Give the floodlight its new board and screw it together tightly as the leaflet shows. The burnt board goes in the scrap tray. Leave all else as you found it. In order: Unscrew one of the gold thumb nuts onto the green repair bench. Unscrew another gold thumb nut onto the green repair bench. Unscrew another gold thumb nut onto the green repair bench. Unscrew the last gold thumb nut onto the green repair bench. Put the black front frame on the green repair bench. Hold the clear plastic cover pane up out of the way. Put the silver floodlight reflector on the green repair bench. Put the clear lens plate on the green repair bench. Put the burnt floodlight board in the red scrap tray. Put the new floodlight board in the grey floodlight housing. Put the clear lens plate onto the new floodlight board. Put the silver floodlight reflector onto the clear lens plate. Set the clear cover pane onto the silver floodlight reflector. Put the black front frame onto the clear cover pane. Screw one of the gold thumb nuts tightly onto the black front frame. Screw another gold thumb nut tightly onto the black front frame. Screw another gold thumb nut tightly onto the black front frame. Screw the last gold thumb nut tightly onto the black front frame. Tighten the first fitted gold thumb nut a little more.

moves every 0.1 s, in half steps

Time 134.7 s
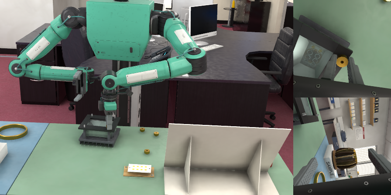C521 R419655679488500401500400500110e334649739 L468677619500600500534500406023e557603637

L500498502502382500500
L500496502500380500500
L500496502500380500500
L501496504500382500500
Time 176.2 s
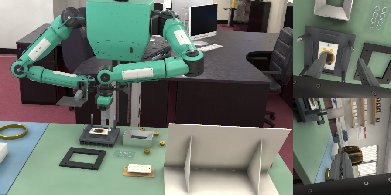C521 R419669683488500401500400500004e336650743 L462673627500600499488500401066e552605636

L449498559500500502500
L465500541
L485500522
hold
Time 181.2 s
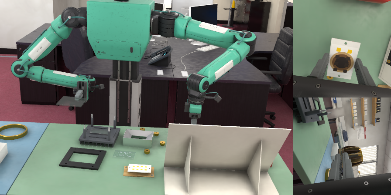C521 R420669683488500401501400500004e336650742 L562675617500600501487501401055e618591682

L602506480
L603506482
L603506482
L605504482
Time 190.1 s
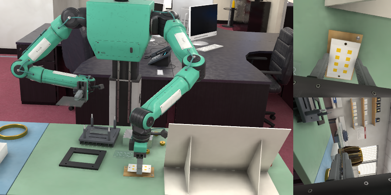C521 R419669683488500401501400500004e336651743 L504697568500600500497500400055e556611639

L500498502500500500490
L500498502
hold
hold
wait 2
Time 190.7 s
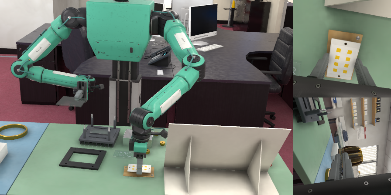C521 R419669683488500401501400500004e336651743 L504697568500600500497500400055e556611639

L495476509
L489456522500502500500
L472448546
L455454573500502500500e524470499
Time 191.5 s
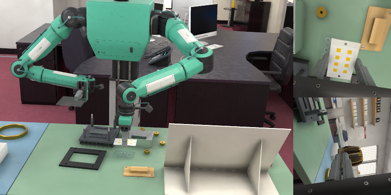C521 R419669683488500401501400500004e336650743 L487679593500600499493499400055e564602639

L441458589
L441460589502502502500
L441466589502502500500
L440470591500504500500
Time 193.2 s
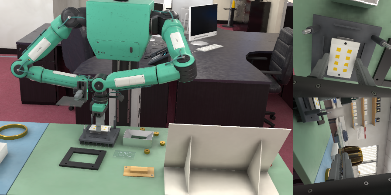C521 R419669683488500401500400500004e336650743 L457686636500600500487500401055e546611637

L502508502
L502516502500498498500
L502518502
L502516502498500500500e496502501
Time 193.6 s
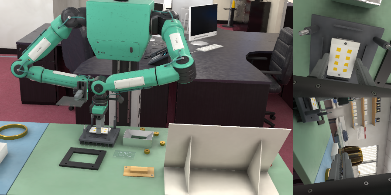C521 R419669683488500401500400500004e336650743 L457689636501600500488500401055e546612637

L502510502
hold
hold
L502502502500500500511
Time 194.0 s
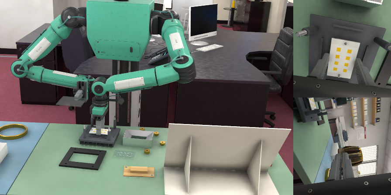C521 R419669683488500401500400500004e336650743 L457690636500600500488500401055e545612637

hold
L502500502
hold
hold
hold
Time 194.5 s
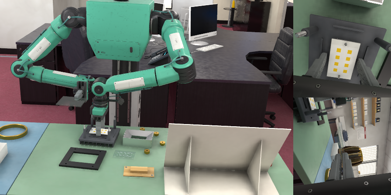C521 R419669683488500401500400500004e336650743 L457691636500600500488500401066e545612637

L502472502
L502442500
L502418500
L508410497500500500518
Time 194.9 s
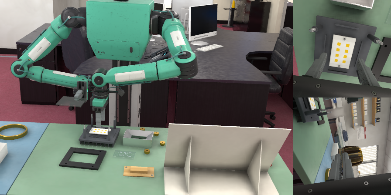C521 R419669683488500401500400500004e336650743 L457678635500600499488499401066e547607636

L521424475
L538448453
L553480432
L560502421
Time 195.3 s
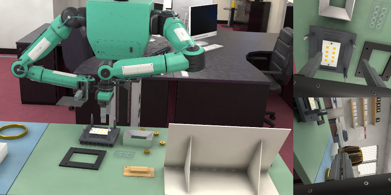C521 R419669683488500401500400500004e336650743 L466669624500600500488500401084e554600636

L564518419
L562526421
L559536426
L555544428
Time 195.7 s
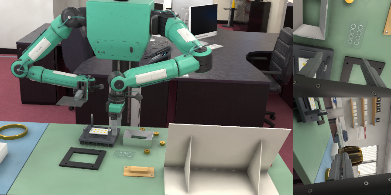C521 R419669683488500401501400500004e336650743 L479676607500600500488500401084e562601638

L543540444
L531528461
L516514482
hold
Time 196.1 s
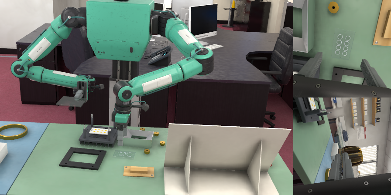C521 R419669683488500401501400500004e336650743 L485682599500600500488500401084e564603639

hold
hold
hold
hold
L508520501
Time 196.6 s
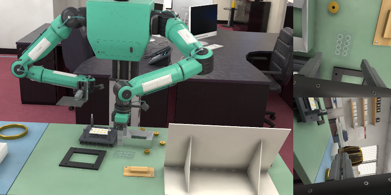C521 R419669683488500401501400500004e336650743 L485682600500600500488500401084e564603639

L514544500
L514564502
L510570501500498502500
L506558501
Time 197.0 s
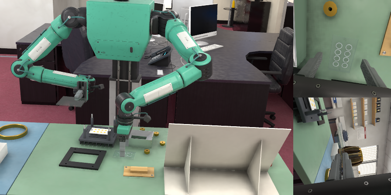C521 R419669683488500401501400500004e336650743 L487694599500600500488500401084e563609641

L502540502500500500500
L500518502
hold
hold
L500498502500500500460
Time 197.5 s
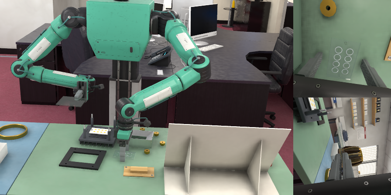C521 R419669683488500401500400500004e336650743 L487700599500600500489500401084e562612642

L500498502500500500460
L500498502500500500460
L502498502500500500460
L502498502500500500490
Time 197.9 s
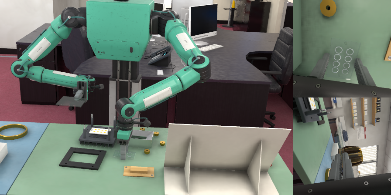C521 R419669683488500401501400500004e336650743 L487700599500600501489501401055e562612642

L500498502500500500490
L500498502500500500490
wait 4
L499472504
L497446506
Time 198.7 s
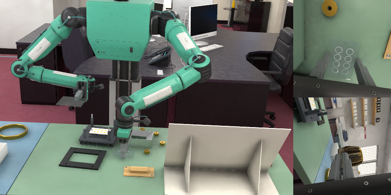C521 R419669683488500401501400500004e336650743 L487696600500600500488500401055e563611641

L492420513e511458490
L489408520e509454489
L485406522500500500500e509454491
L479414527
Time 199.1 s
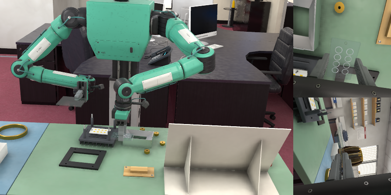C521 R419669683488500401501400500004e336650743 L484677604500600500489500401055e566602640

L467438543
L454462561
L443474574
L440478577
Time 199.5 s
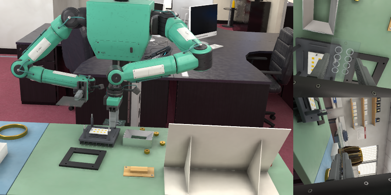C521 R419669683488500401501400500004e336650743 L473669616500600500489500401055e562598638

L436482579
L436488581
L443506574500502500500
L452528563
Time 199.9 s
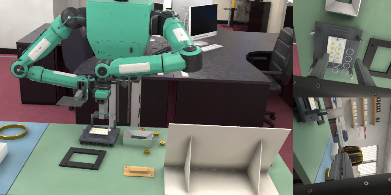C521 R419669683488500401500400500004e336650743 L460669632500600500488500401055e551600635

L471554540
L489574520
L499566506
L503548504
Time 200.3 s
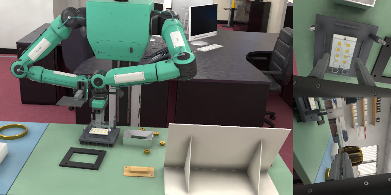C521 R419669683488500401500400500004e336650743 L456683636500600500488500401055e546608636

L502524502
hold
hold
L502498502
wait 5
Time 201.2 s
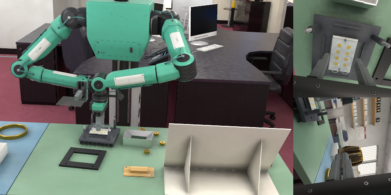C521 R419669683488500401500400500004e336650743 L457685636500600500488500401055e546610637

L502508502
L504518503
L503520504
L502516502
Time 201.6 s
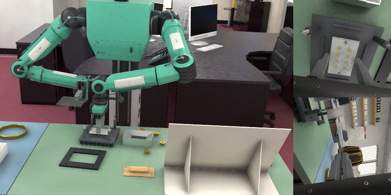C521 R419669683488500401500400500004e336650743 L457689636500600500488500401055e546611637

L502510502
hold
hold
L502500502498500500517
hold
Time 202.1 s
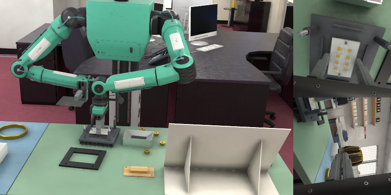C521 R419669683488500401500400500004e336650743 L457690636500600500488500401063e546612637

hold
hold
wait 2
L502476502
L502450502
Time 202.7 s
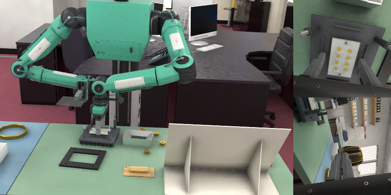C521 R419669683488500401500400500004e336650743 L457690636500600499488499401072e546611637

L502426500
L508416501500500500538
L528426498
L550448495e546460500
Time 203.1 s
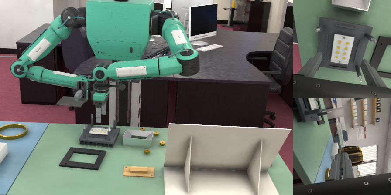C521 R419669683488500401500400500004e336650743 L459672635500600499488499401095e550603636

L574474492502500500500e566472509
L589494488
L595510489
L595518489
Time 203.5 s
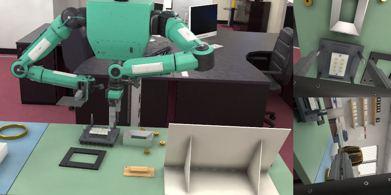C521 R419669683488500401501400500004e336650743 L477670633499600500488500401110e567599640

L595522489
L589522490
L572518492502498498500
L550512495
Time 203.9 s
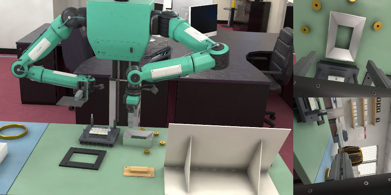C521 R420669683488500401501400500004e336650743 L495675631500600500488500401110e583599647

L524504499
L508500501
L500498502
hold
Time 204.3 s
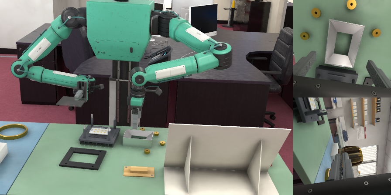C521 R419669683488500401501400500004e336650743 L498675631500600501489501401110e585599649

hold
hold
hold
L498498502
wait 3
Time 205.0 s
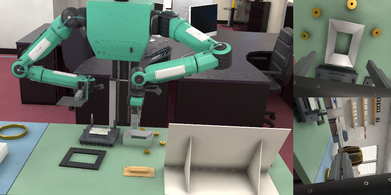C521 R419669683488500401501400500004e336650743 L498675631500600501489501401110e585599649

L508520501
L516544500498500502500
L516564500
L512570500e495528505
